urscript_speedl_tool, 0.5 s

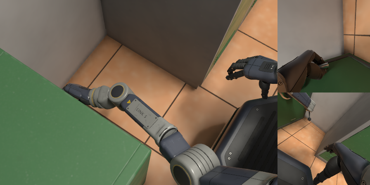R 326 889 370, 0 100 0, -83 0 56, 96, tips 15 -12 123, 21 106 124, 4 106 125, -13 107 122, -28 104 102. L -244 1004 335, -71 54 -46, 54 0 -84, 0, tips 16 -46 121, 22 -50 125, 5 -42 120, -8 -31 109, -27 -52 108. Camera 1187, 0 93 36, 100 0 0

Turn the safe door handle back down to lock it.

speedl(in_tool([-0.001, 0.000, 0.000, 0.00, 0.00, 0.00]), a=5) # right
rq_move(0) # right
set_thumb([0.000, 0.000, 0.000]) # right
set_index([0.000, 0.000, 0.000]) # right
set_middle([0.000, 0.000, 0.000]) # right
set_ring([0.000, 0.000, 0.000]) # right
set_little([0.000, 0.000, 0.000]) # right
speedl(in_tool([0.007, 0.024, -0.024, -0.01, -0.01, 0.01]), a=5) # left
rq_move(0) # left
set_thumb([-0.009, 0.182, 0.029]) # left
set_index([0.006, -0.145, 0.018]) # left
set_middle([-0.001, -0.122, 0.010]) # left
set_ring([-0.005, -0.124, 0.014]) # left
set_little([-0.008, -0.102, -0.011]) # left
